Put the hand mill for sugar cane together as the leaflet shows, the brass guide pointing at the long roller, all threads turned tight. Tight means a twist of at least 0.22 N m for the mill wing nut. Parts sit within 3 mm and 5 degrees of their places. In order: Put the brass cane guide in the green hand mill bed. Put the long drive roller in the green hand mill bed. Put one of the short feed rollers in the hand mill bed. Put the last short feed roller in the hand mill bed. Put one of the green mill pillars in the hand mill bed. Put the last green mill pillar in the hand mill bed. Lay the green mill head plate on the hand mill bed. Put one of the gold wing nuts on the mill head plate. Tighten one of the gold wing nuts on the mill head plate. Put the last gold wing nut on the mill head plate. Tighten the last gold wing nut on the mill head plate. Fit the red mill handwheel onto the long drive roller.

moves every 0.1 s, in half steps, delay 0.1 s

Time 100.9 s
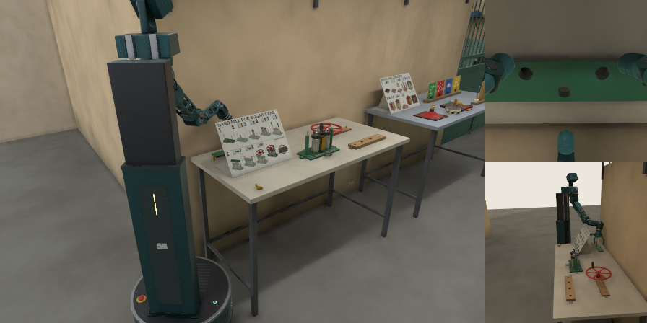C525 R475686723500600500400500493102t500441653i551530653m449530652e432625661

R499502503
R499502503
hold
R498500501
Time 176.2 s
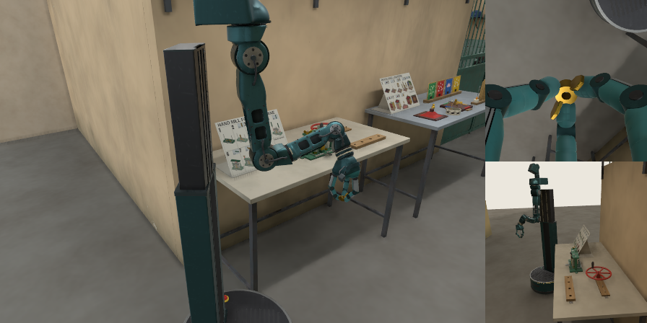C525 R587660515500600500444500583014t500485652i514508651m488507651e514619519

Rt501518490i487484490m505490496 B505499491
Rt501518490i487484490m505490496 B505499492
Rt501518490i487484490m505490496 B504499493
Rt501519490i487484490m505490496 B503499495
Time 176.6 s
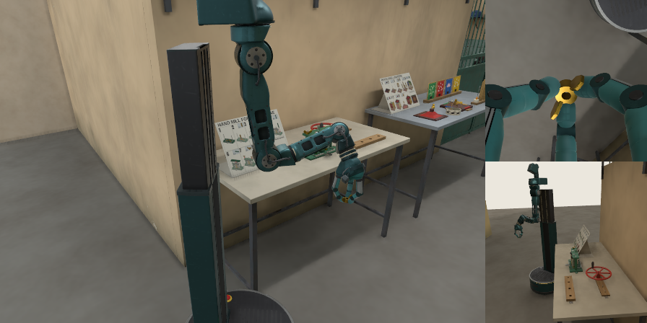C525 R590660512500600500446500584014t500485652i514508651m488507651e517619518

Rt501519490i487484490m505490496 B502499496
Rt501518490i487484490m505490496
Rt501518490i487484490m505490496
Rt501518490i487484490m505490496
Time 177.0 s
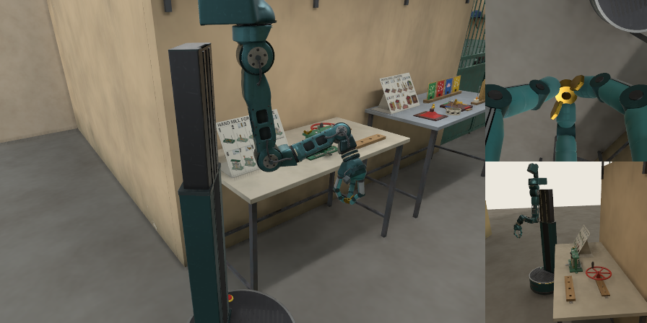C525 R591660511500600500447500585014t500485652i514508651m488507651e518619517

Rt501519490i487484490m505490496
Rt501519490i487484490m505490496
Rt501518490i487484490m505490496
Rt501518490i487484490m505490496
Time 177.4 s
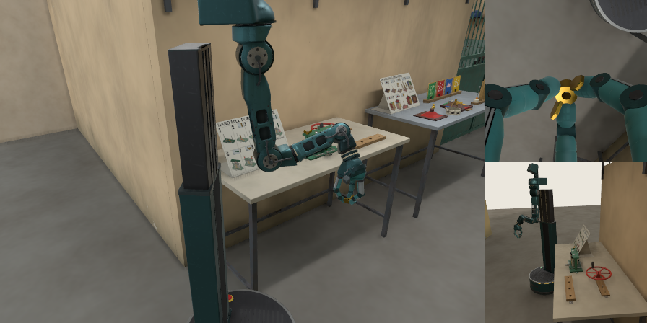C525 R590660511500600500447500585014t500485652i514508651m488507651e518619517

Rt501518490i487484490m505490496
Rt501519490i487484490m505490496
Rt501519490i487484490m505490496
Rt501518490i487484490m505490496
Rt501518490i487484490m505490496 B500500500
Rt501518490i487484490m505490496
Rt501519490i487484490m505490496
Rt501519490i487484490m505490496
Rt501518490i487484490m505490496
Rt501518490i487484490m505490496
Rt501518490i487484490m505490496
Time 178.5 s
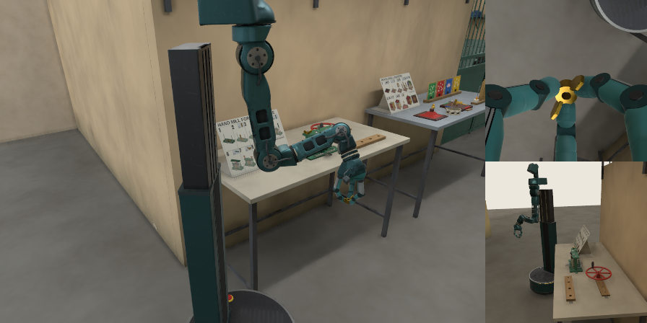C525 R590660511500600500447500585014t500485652i514508651m488507651e518619517

Rt501519490i487484490m504490496
Rt501519490i487485490m504489496
Rt501518490i487485490m504489496
Rt501518490i487485490m504489496
Rt501518490i487485490m504489496
Rt501519490i487485490m504489496
Rt501519490i487485490m504489496
Rt501518490i487485490m504489496
Rt502518490i487485490m504489496 B500500499
Rt502518490i487485490m504489496 B500500495
Rt502518490i487485490m504489496 B500500491
Rt502519490i487485490m504489496 B500500490
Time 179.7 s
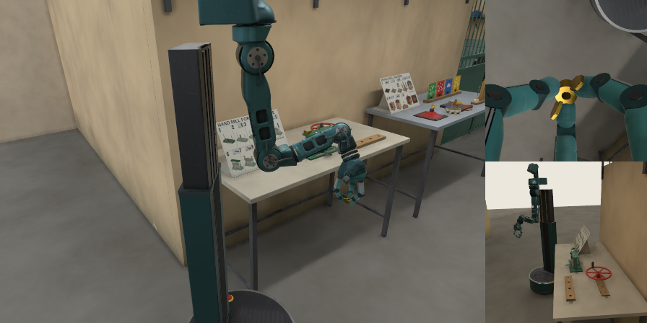C525 R590660510500600500447500585014t500485652i514508651m488507651e518619517

Rt502519490i487485490m504489496
Rt502518490i487485490m504489496
Rt502518490i487485490m504489496
Rt502518490i487485490m504489496
Rt502518490i487485490m504489496
Rt502519490i487485490m504489496
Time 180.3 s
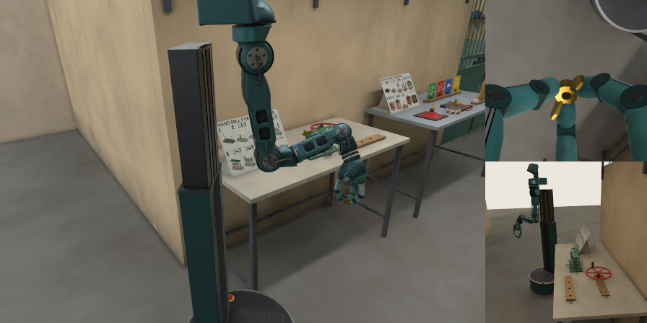C525 R590660508500600500449500586014t500485652i514508651m488507651e518619516

Rt502519490i487485490m504489496
Rt502518490i487485490m504489496
Rt502518490i487485490m504489496
Rt502518490i487485490m504489496
Rt502518490i487485490m504489496
Rt502518490i487485490m504489496
Rt502519490i487485490m504489496
Rt502519490i487485490m504489496
Rt502518490i487485490m504489496
Rt502518490i487485490m504489496
Rt502518490i487485490m504489496
Rt502518490i487485490m504489496
Rt502518490i487485490m504489496
Rt502518490i487485490m504489496
Rt502518490i487485490m504489496
Rt502518490i487485491m504489496
Rt502518490i487485491m504489496
Rt502519490i487485490m504489496
Rt502519490i487485490m504489496
Rt502518490i487485490m504489496
Rt502518490i487485490m504489496 B495500507
Rt502518490i487485490m504489496 B484500521
